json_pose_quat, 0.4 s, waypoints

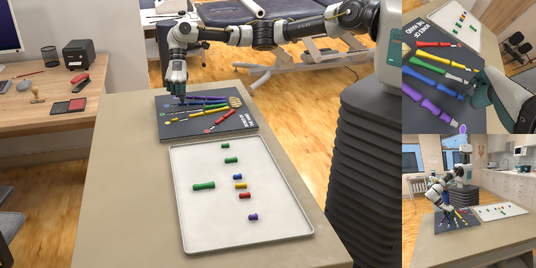R 433 -601 852, 1 -1 -100, 68 73 0, 3, tips 16 35 123, 16 63 124, 6 44 72, -10 40 64, -21 39 58. Base. Camera 1148 429 1458, -52 -68 -52, -77 63 -6
{"arm": {"position": [0.433, -0.601, 0.852], "rotation": [0.005, 0.367, 0.930, -0.004], "gripper": 0.003, "thumb": [0.016, 0.035, 0.123], "index": [0.016, 0.063, 0.124], "middle": [0.006, 0.044, 0.072], "ring": [-0.010, 0.040, 0.064], "little": [-0.021, 0.039, 0.058]}, "base": [0.000, 0.000, 0.000]}

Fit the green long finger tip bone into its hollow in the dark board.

{"arm": {"position": [0.468, -0.459, 0.860], "rotation": [0.030, 0.326, 0.945, -0.028], "gripper": 0.011, "thumb": [0.015, 0.029, 0.124], "index": [0.015, 0.065, 0.125], "middle": [0.006, 0.044, 0.074], "ring": [-0.010, 0.040, 0.066], "little": [-0.021, 0.039, 0.060]}}
